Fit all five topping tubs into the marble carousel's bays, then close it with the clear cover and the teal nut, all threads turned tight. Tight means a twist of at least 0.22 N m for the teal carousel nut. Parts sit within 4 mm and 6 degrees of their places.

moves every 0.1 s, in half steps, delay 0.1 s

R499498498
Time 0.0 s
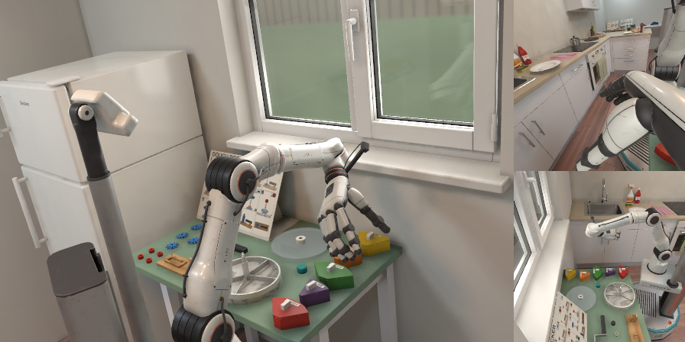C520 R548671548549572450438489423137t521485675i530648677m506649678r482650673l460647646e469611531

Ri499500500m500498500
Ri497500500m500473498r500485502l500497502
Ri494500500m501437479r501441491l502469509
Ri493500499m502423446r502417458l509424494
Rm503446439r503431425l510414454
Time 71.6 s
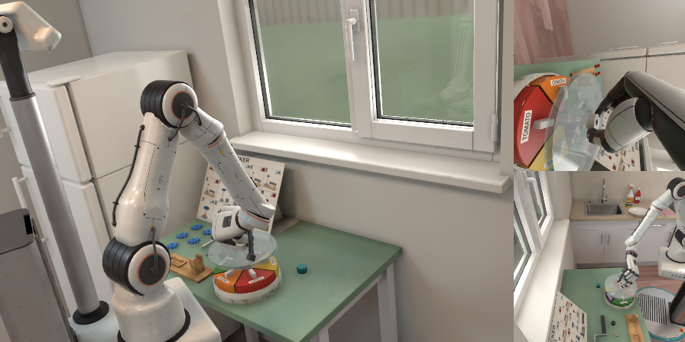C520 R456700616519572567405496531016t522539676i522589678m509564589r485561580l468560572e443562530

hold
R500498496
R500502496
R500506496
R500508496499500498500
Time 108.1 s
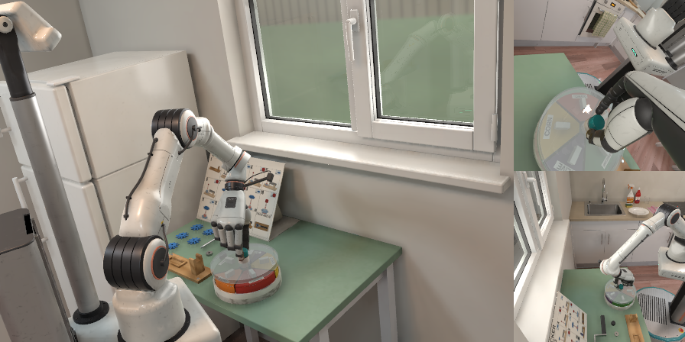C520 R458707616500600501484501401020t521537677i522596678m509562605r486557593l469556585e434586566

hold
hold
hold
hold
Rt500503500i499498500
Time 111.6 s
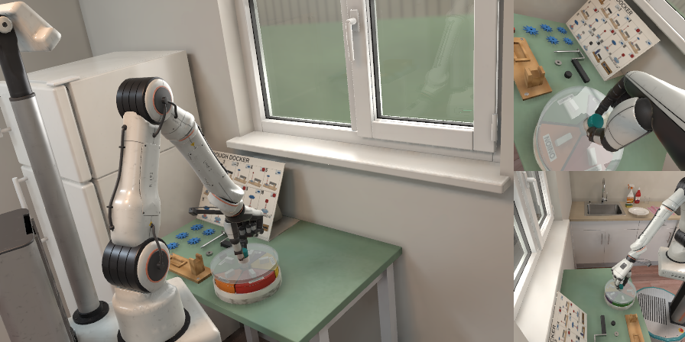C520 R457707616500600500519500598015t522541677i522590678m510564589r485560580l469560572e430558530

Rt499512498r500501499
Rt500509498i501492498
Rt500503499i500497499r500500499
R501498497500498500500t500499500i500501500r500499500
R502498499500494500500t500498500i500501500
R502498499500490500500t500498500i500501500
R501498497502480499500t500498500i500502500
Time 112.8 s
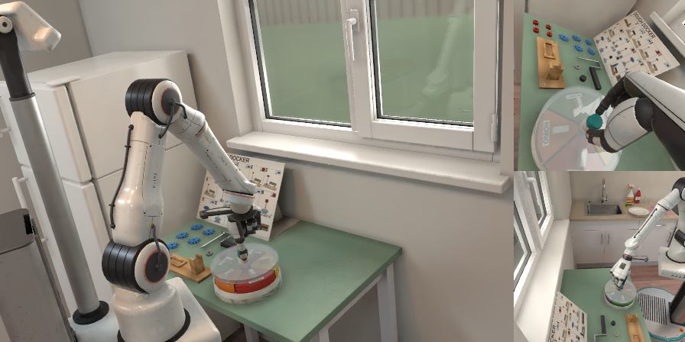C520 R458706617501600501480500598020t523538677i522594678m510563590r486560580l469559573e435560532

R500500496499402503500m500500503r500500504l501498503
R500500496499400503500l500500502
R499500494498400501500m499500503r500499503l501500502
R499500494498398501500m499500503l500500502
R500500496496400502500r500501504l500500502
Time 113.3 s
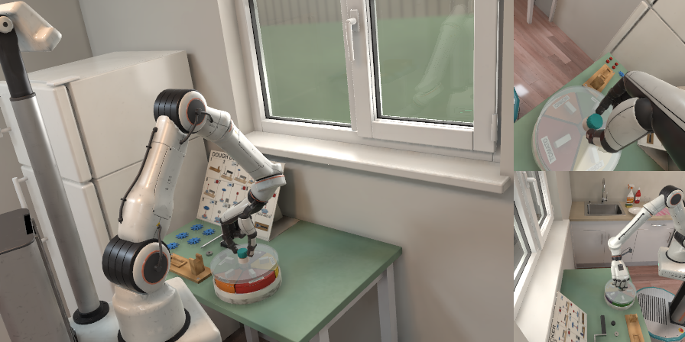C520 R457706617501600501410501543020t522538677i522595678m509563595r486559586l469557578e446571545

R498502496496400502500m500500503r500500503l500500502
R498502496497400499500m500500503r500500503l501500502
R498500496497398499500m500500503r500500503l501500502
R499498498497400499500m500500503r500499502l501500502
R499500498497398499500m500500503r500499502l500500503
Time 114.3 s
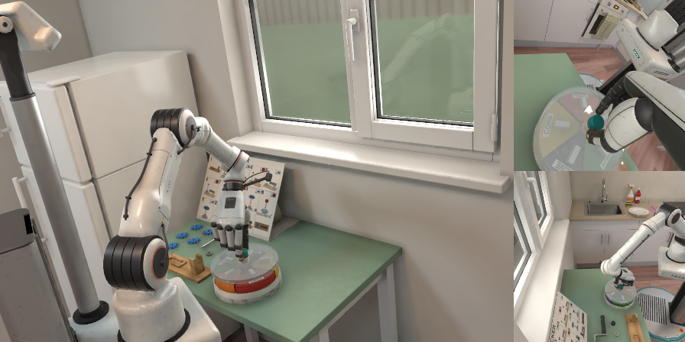C520 R458707616500600501486501401020t522538677i522595678m509562604r486557593l469556584e433585566

hold
hold
hold
hold
Rt500504500i500497500
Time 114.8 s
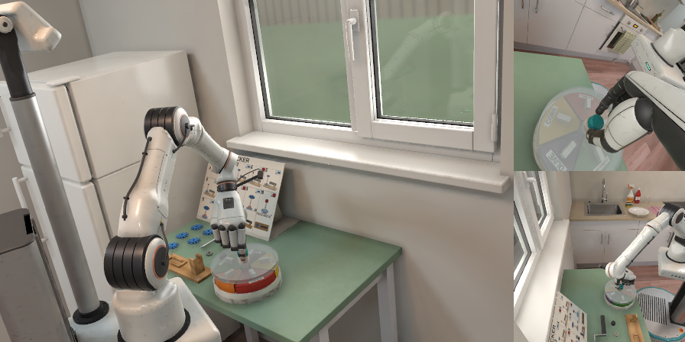C520 R457706616500600501502501400020t522538677i522595678m509562605r486557594l470555585e430584566

R498500496500502500500t500506500i500495500
R498500496500504500500t500501500i500495500
R501498497500506500500i500495500
R501498497500506500500t500505499i500498499
R499500498500512500500t500510498i500495498m500500498r500500498l500501498
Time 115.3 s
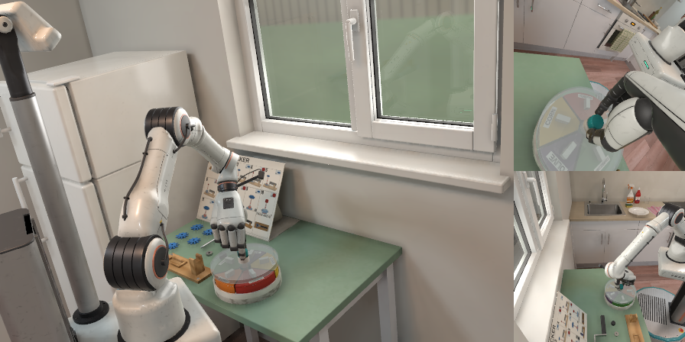C520 R457706616500600500499500400017t522538677i522591679m509562605r486557594l470555585e431585566

R499500498500526500500t501513497i501492497m500499495r500500496l501500496
R499498498500544500500t501513497i501490498m500500495r500500496l501501496
R500498496500568500500m500500495r500500496l501501496
R498498496503588501500m500500495r500500496l501501496
R499498498501596502500m500500496r500500496
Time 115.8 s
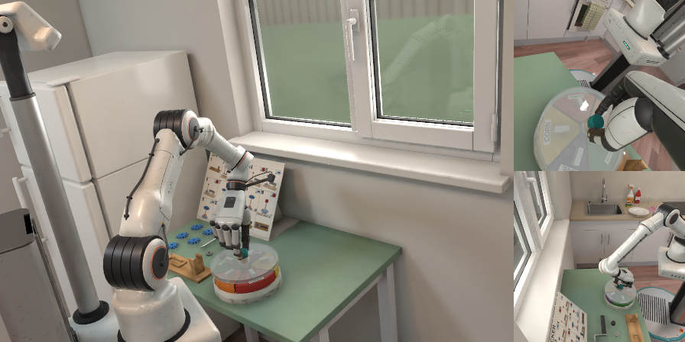C520 R457707616502600500457501410015t520541677i522590678m509562599r486557589l470556579e436587566

R499498498501600502500t503512497m500500496r500501496l500501497
R499498498502600504500m500500496r499501496l500501497
R501498497504600503500
R501498497503598501500m500501496r499501497l500501497
R499498498503598501500
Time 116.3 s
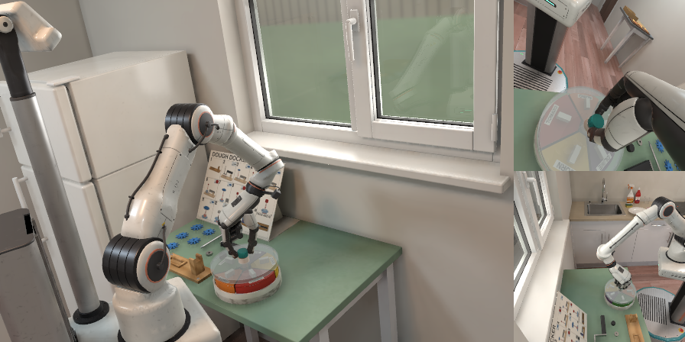C520 R457707616501600499402501482014t521541677i522591678m510562593r486557583l470558575e446582558

R502498499503598501500
R502498499503600501500i501491497m500501498r500502498l500501499
R502498499504598498500
R501496497504598498500
R501496497504598498500r500502499
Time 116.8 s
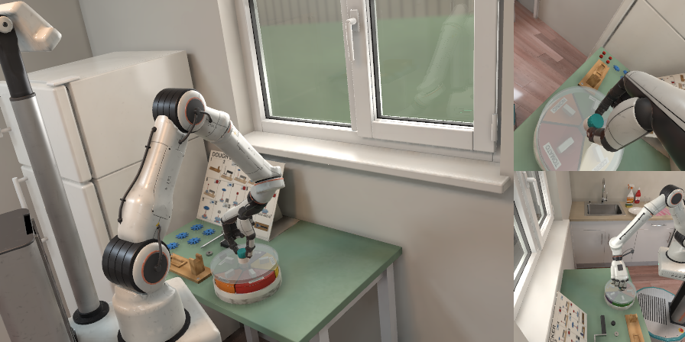C520 R457707617500600499428500569015t522541677i522590678m510564589r486560580l469559572e445569542

R502496499503594496500
R501496497501582497500
R501496497501568497500
R501496497501552497500
R501496497501542497500
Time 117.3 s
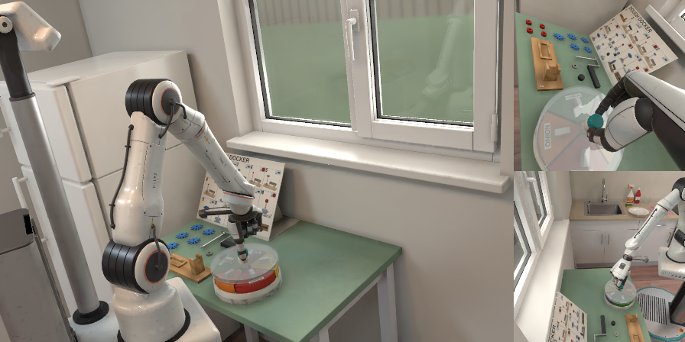C520 R457707617499600500498500600015t522541677i522590678m510564589r486561579l469559572e434560532

R501496497501530497500
R501498497501518497500
R501498497501508497500
hold
hold
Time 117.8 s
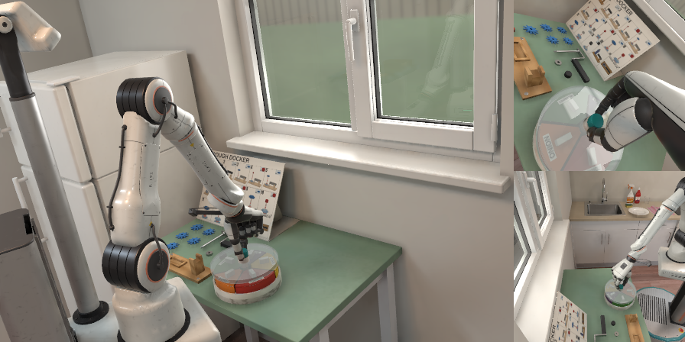C520 R457707616500600500518499598015t522541677i522591678m510564589r486561579l469559572e430558530

Rt501508498i501493498
R502498499500498500500t500503500i500498500
R501498497500496500500t500499500i500501500
R501498497500492500500t500499500i500501500
R500498500500480500500t500498500i500502500
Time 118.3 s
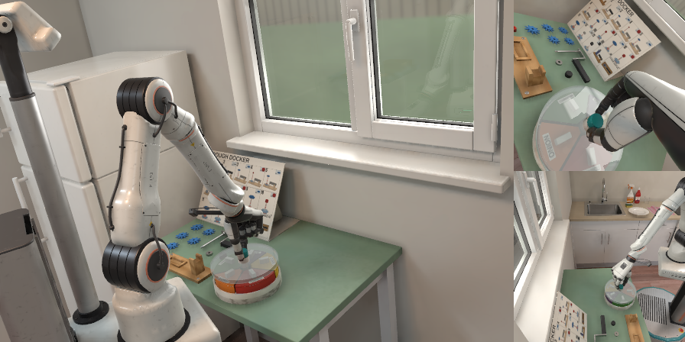C520 R457707616500600500516500599017t522540677i522593678m510564589r486561579l469559572e430558530

R500498500500468500500
R500498500500458500500
R499498498501448502500
R499500498501430502500
R498500496499418503500
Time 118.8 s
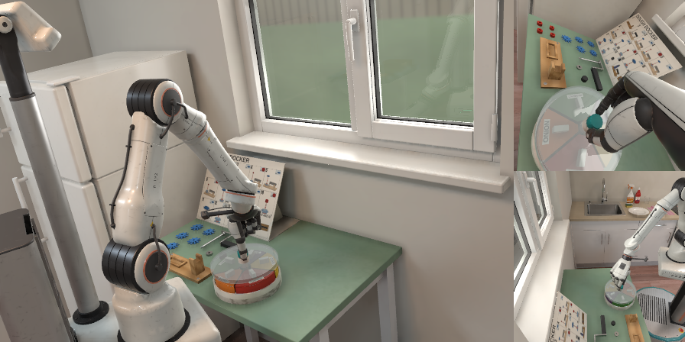C520 R457706617501600501477499597020t522538677i522594678m510564589r486561579l469559572e435560532

R500500496498410501500
R500500496498404501500t499500499
R500500496497404504500m500500501r500500501l500500501
R500500496497404504500m500499505r500499502l500499502
R500500496498404501500m500499508r500500505l500500504
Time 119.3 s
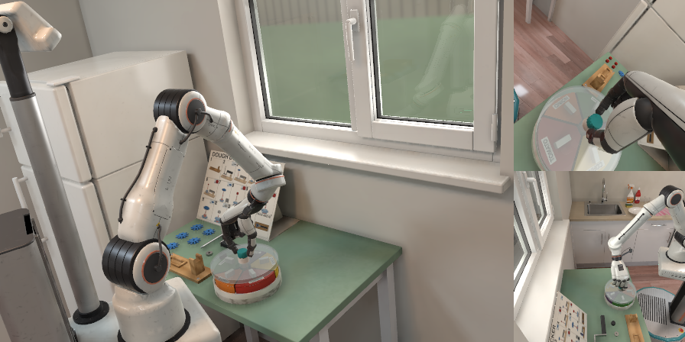C520 R457706617501600501410500544020t522538676i522594678m510564589r486561580l469559573e445570543

R500500496498406501500i500501500m500499505r500500506l501497506
R498500496496420500500m500497506r500499506l500499505
R498500496496438500500m499497506r499500505l501498506
R498500496498466501500r500496506l501498504
Rm500500503r500497505l501498504
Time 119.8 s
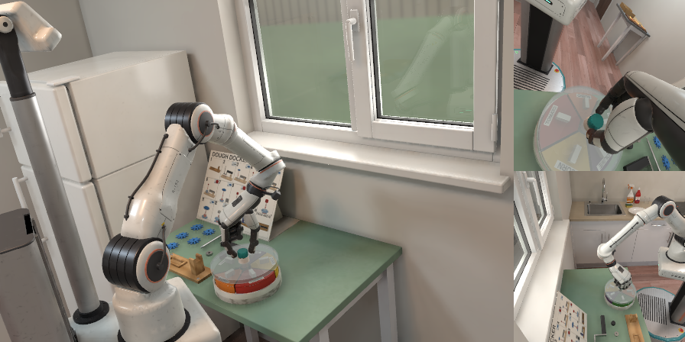C520 R457707616501600501404501474019t522538676i522595678m509559600r486560589l469557581e447581556

Rm500501503r500498504l501500502
Rl501500502
Rt499501501i499497500m499502504
Rt500503501i500495500
R499498498500502500500t500504500i500495500
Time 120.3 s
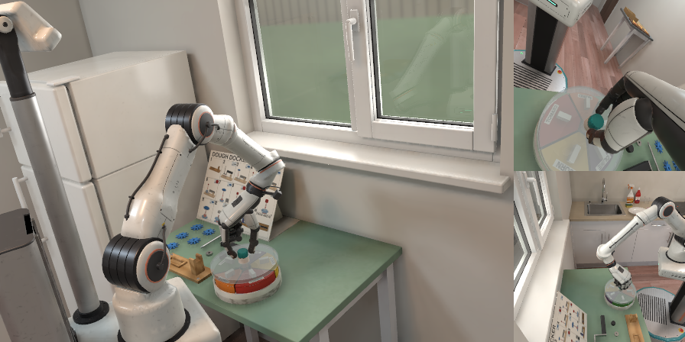C520 R457707616500600500404500472019t521538677i521595678m509561604r486557594l470555585e447582557

R499498498500504500500t500506500i500494500
R499498498500504500500t500502499i500498499
R499498498500506500500t500505498i500495498m500500498r500500499l500500499
R499498498500512500500t501509497i501491497m500500495r500500496l500500496
R501498497502526499500t501511498i501490498l501500496
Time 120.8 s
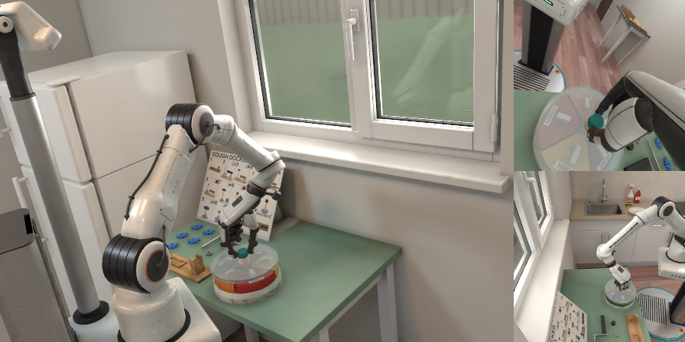C520 R457707616500600500403500477015t521541676i522591678m509562605r486557593l470555584e447582557

R501496497502544499500m500500495r500500496l501501496
R499496498500566500500m500500495r500500496l501501496
R499498498500586500500i501490497r500500496
R499496498502594499500m500500496r500501496l501501497
R501496497502594499500m500500496r500501496l500501497
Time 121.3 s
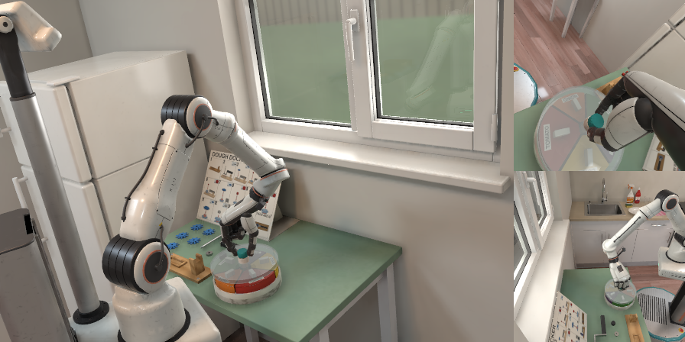C520 R457707616500600499406501535014t521542677i522591678m509562597r486557586l470556578e447575549

R501498497502580499500
R501496497504560498500m500500496r500501496l500501497
R501496497504534498500
Rm500501497r499501497l500501498
hold
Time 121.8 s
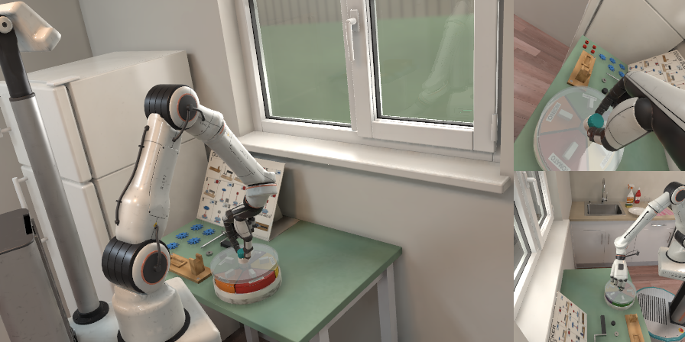C520 R457707616500600500440500580014t521542677i522591678m509562591r486558581l469558573e442566538

Rm500502498r499502499l500501499
R501498497500502500500t501512497i501487497m500501500l500501500
R499498498500512500500t502520494i503479494m500500501r500502501l501500501
R500496500502522499500t503526492i504473491m500500501r500501500
R500496500502536499500l501500500
R500496500500550500500t503527491i505473491m500501499
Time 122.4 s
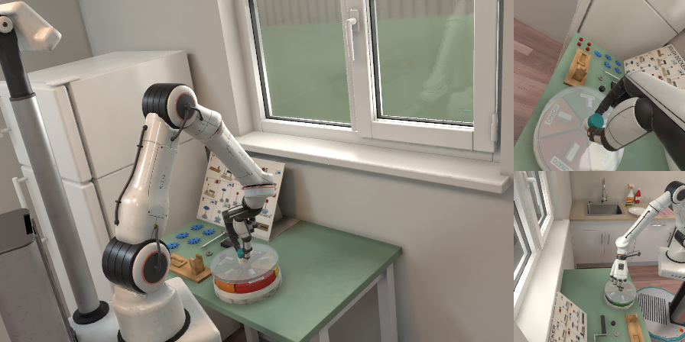C520 R457707616500600500447500585013t522542677i521590678m509563590r486560581l469559573e441564537

R502496499500554500500r500501499l500500499
R502496499501552497500
R499496498501546497500
R501496497501536497500
R501496497501520497500
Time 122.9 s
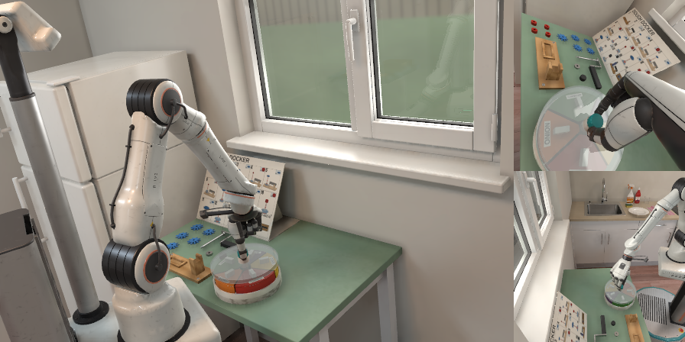C520 R457707617500600500493500600014t521542677i523590678m509564589r486561580l469559572e434560532

hold
R501498497500500500500
hold
hold
Rt503521494i502480494
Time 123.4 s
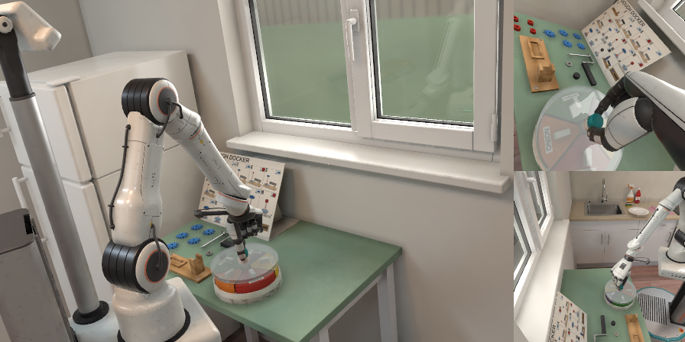C520 R457707616500600500502500600014t522542676i523590678m509564589r486561580l469559572e432559531

R499496498500498500500t501507498i501493498
R499496498500492500500t500499500i500501500
R499498498500484500500t500499500i500501500
R500498500500468500500t500499500i500501500
R500498500500448500500t499498500i500502500
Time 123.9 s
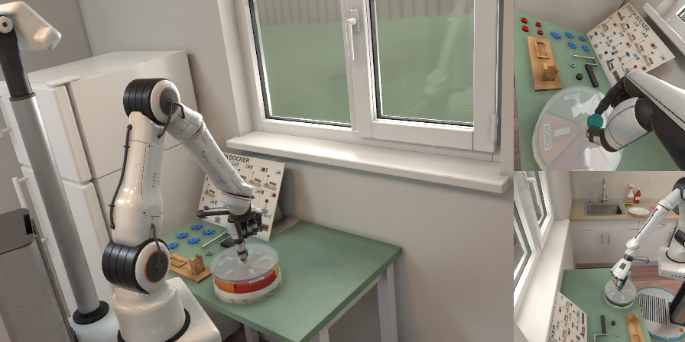C520 R457707617500600500492500600017t522540677i523592678m509564589r486561580l469559572e433559531

R499498498500428500500
R498500496499416503500t499499500i500502500
R500500496499410503500t499500499
R501502493498410501500
R499500494498410501500
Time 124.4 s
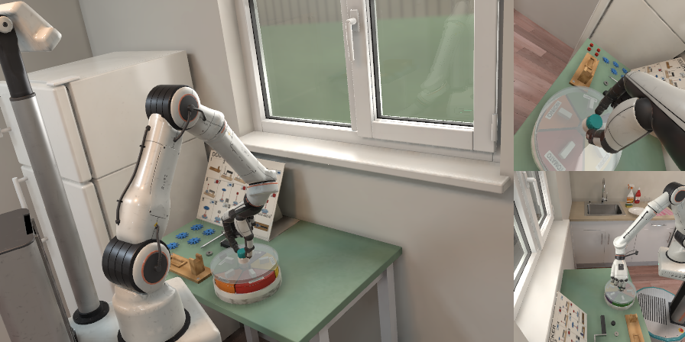C520 R457706617501600501427500569021t522537676i523594678m509564589r486561580l469559572e442566539

R498500496496410502500i499500500m500498507r500500504l500499502
R500500496496408502500m500499508r500500506l501497508
R500502496498408501500t500500501m500500508r500498506l501498505
R500502496498408501500i499500500m500500503r500495506l502497505
R498500496497412499500m500500503r500496506l501498504
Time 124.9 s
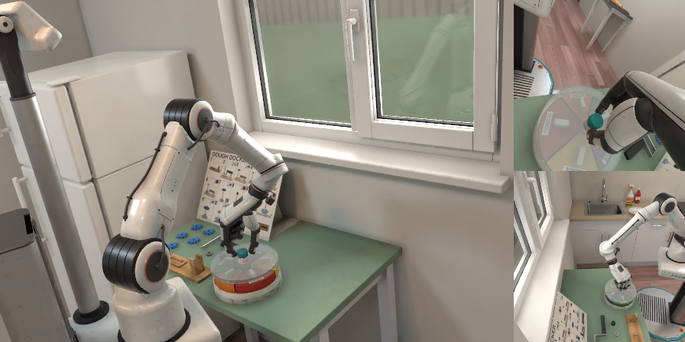C520 R457707617501600502401501488021t521537677i522595678m509563597r486560586l469556578e447578553

R498500496497426499500m500500503
R498500496497442499500r500500503l500500502
R498500496497468499500m500500503r500501502l500501502
R498498496497490499500m499500503r500501502
Rm499500503l501501502
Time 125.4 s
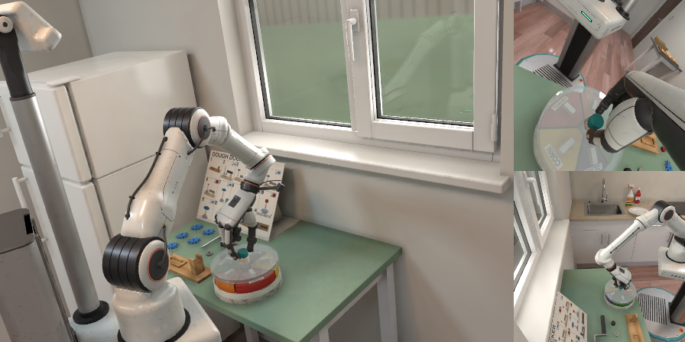C520 R457707616501600501420501440020t521538677i522595678m509563601r486557593l469555583e444585562

Rm500500503
Rt500504500i500496500m500499503
Rt500506500i500494500
R499498498500502500500t500506500i500493500m500500501
R499498498500504500500t500502499i500497499
R499498498500506500500t500506498i500494498m500500499r500500499l500500499
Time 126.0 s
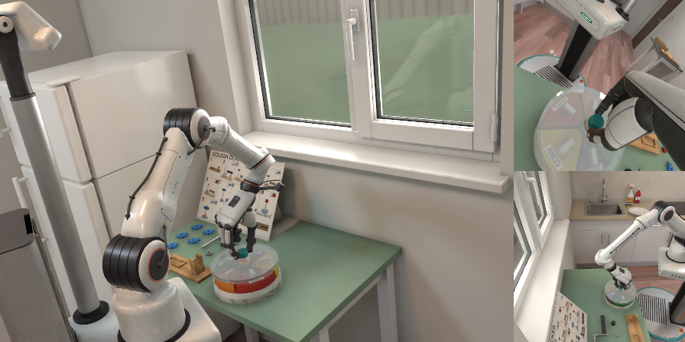C520 R457707616501600500420501441015t521540677i522592679m509561605r486557594l470556585e444586562

R499498498502506499500t501509497i501490497m500499495r500500496l500500496
R499498498503510501500t501511497i501489497l501500496
R499498498501526502500m500500495r500500496l501501496
R499498498500544500500m500500495r500500496l501501496
R499498498500568500500r500500496
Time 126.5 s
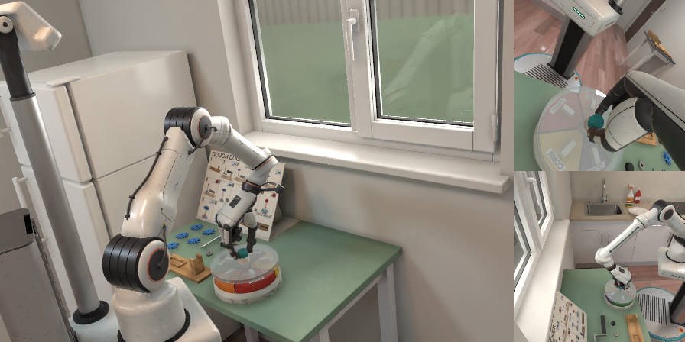C520 R457707616500600500413500451014t521541676i522591678m509561600r486557589l470556580e445585561

R499496498502586499500m500500496r500501496l500501497
R500496500503594501500m500500496r500501496l500501497
R500496500503594501500
R502496499503596501500m500500496r499501496l500501497
R502496499502592499500
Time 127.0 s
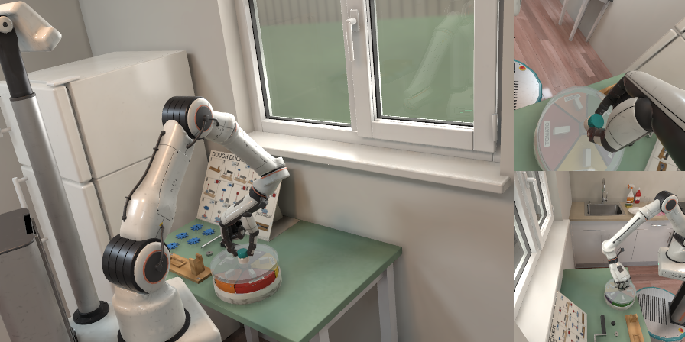C520 R457707616501600499404501528014t521541676i522590678m509561594r486558583l470558575e447575549

R501496497504578498500m500501497r499501498l500501498
R501496497504560498500m500502498r500502498l500501499
R501496497502532499500
hold
hold
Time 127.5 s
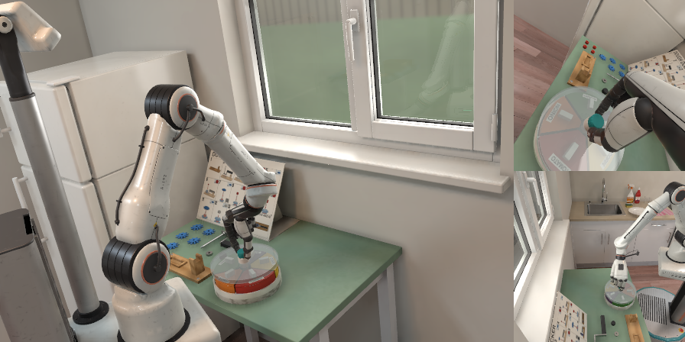C520 R457707616500600499440500580015t521541676i522591678m510563590r486560580l469559572e442566538

R502496499502510499500t501513497i502487496r499501500
R502496499502526499500t502522494i503479493m500500501r499500501l501499501
R502496499501538497500t502527492i504473491
R502496499501548497500m499500500r500501500
R502496499502554499500t503527492r500501499l500501499
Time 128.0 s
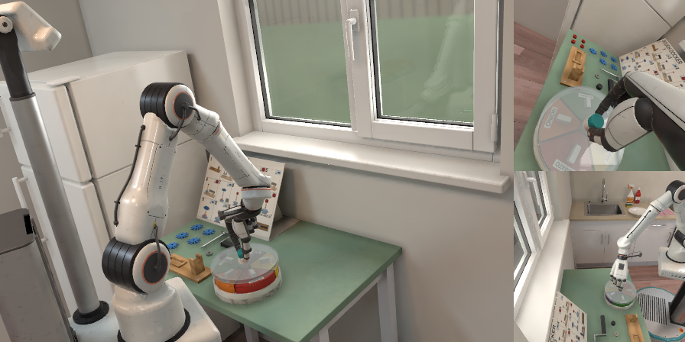C520 R457707616500600500455500590014t521542676i522590678m510563590r485560580l469559573e439563536

R502496499502554499500m500501499
R502496499499546498500
R502496499499536498500
R504496498501520497500
hold
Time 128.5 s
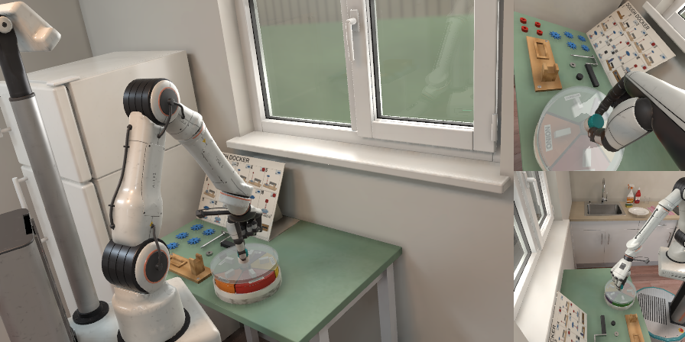C520 R457707617499600500500500600014t519542676i522590678m509564589r486561580l469560572e433559531

hold
hold
R501498497500500500500
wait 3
R504498498t504517495i503484495
R504496498500498500500t501503499i501497499
R504496498500494500500t500499500i500501500
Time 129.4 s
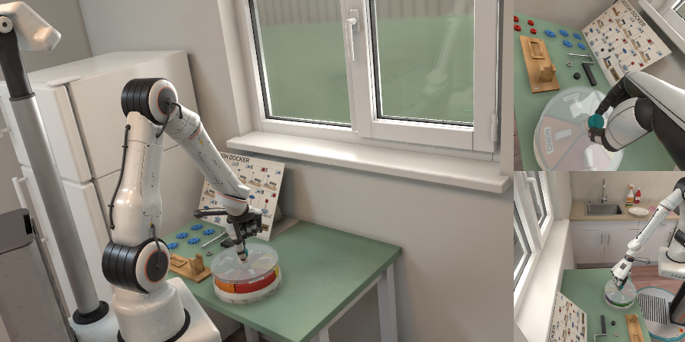C520 R457707616500600500502500600014t519542676i522590678m509564589r486561580l469560572e432559531

R504496498502486499500t499498500i499501500
R500498500502468499500t499498500i499501500
R498498501500452500500t499498500i499502500
R499500498498448501500t500498500
R498500496498454501500t500498500i500502500
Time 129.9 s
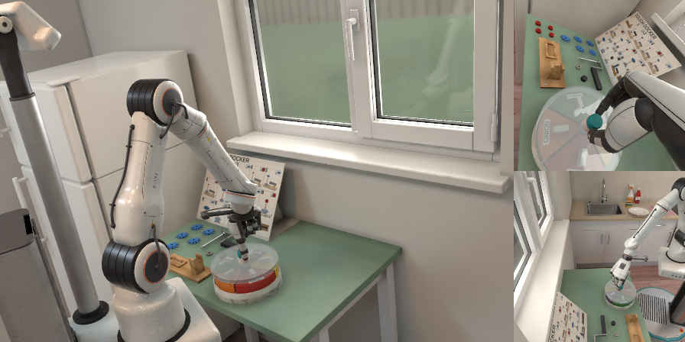C520 R458706617501600501480500598019t519538677i521593678m509564589r486561580l469560572e435560533

R497500495499470503500t500499500m500499502r500499501l500499501
Rt501500500m500497505r500499502l501497504
Rm500496508r501497509l501496506
R498500496500500500500t502501500m499499510r500497507l501499506
Rm499500506r500499503l501499504
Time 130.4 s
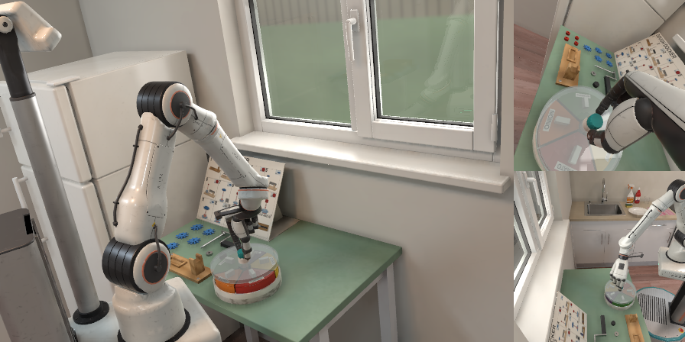C520 R457707617500600500459500591020t520537677i521595678m510561594r486559583l469557576e439563535

Rt501500500m500500505r500500503l501500502
R501498497t501503500i500496500m500501506r500500506l501499505
Rt500505500i500494500
R499498498500502500500i500494500
R499498498500504500500t500499500i500497499
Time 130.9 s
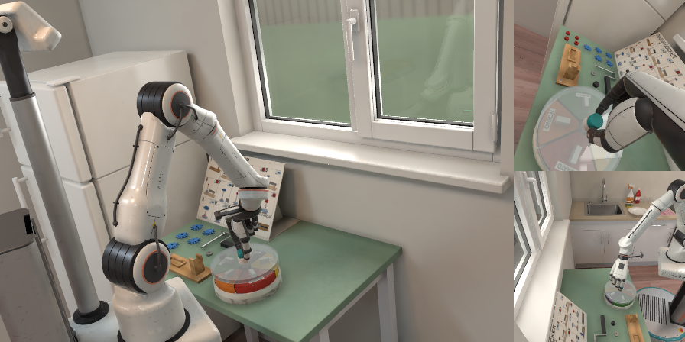C520 R458707616500600500459500591016t521540677i522593679m509561605r486557593l470555583e439563535

R499498498502506499500t501509498i501489497m500500498r500500499l500500499
R499498498502508499500t502520494i503479493m500499495r500500496l501500496
R501498497500512500500t503528491i504473490
R501496497500522500500i504474491m500500495r500500496l501501496
R499496498500532500500i504473491m500500495r500500496l501501496
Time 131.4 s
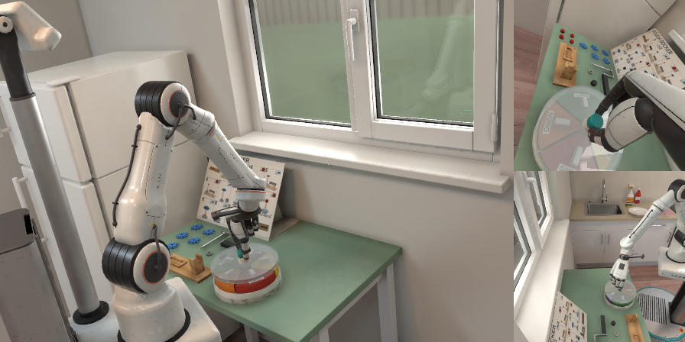C520 R457707617500600500465500594013t520542676i522590678m509561601r486557590l470555581e438562534

R501496497502542499500t505527492r500500496
R502496499502548499500t507527492m500500496r500501496l500501497
R501496497499544498500t509524493i504477493m500500496r500501496l500501497
R500496496499538498500t510526492i504477492m500500496r499501496l500501497
R501498497500530500500t511528491i504475491m500500496r499501497l500501497
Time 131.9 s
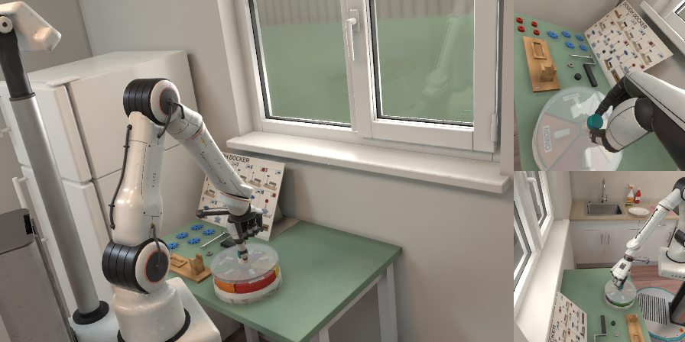C520 R458707617500600500502500600012t516542676i522589678m509562595r486558584l470557576e432559531

R498498496500522500500m500501497r499501497
R498496496499512498500t512527492r500502498l500501498
Rt513527492m500502498l500501499
hold
Rt514527492r499502499
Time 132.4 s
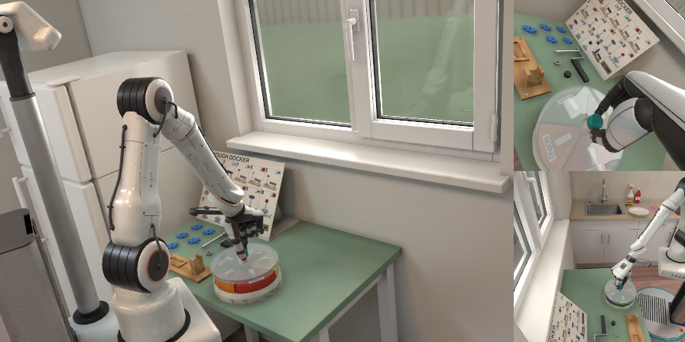C520 R458707617500600500519500598013t515542676i523589678m509563590r486560580l469559572e430558530

Rt511521494i502481494
Rt504507499i501494499r500499500
R499494498t500499500i500501500
R499488498t500499500i500501500
R499482498t500498500i499501500
R498468496t500498500i500501500
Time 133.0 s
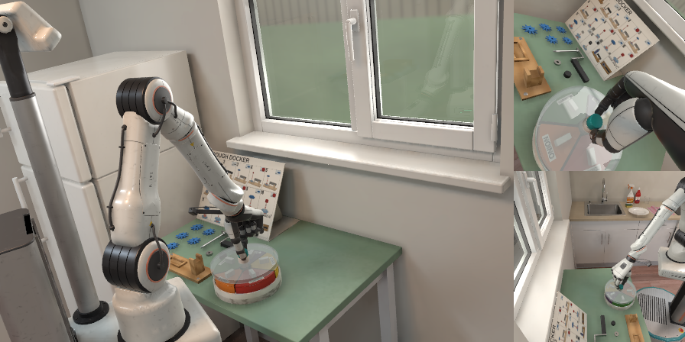C520 R458706617500600500519500598017t515540676i523591678m509564589r486559580l469559572e429558530

R496456493t501495500i500505500m500499503r500500502l500499502
R496450488t504490500i500511499m500497506r500499503
R495452485t505488500i499514499m500497511r500498508l501497507
R494452483i499510500m499499510r500499506l501499504
R492454479t502495500m499501509r500499504l501498508
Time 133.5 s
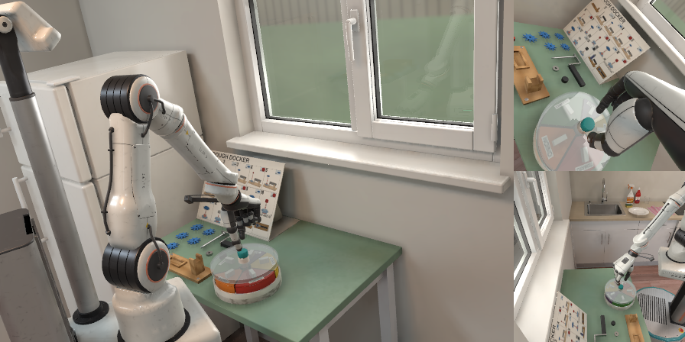C520 R457694615500600501519499598030t518530676i522602678m509561596r486558584l469557575e424554520

R485452467t502498500r500500503
R482458460m500501503r500500503l501499505
R484470463r500500503
R488484472r500500503
Rr500500503
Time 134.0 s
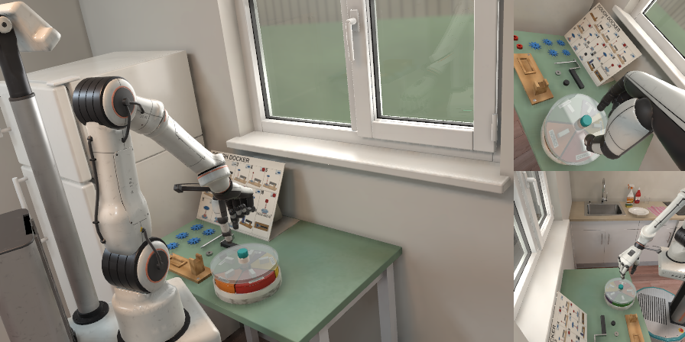C520 R453682607501600501520499598038t521526676i521607678m509562605r486557590l470555584e416551504

R500500496
hold
R501500497
hold
hold
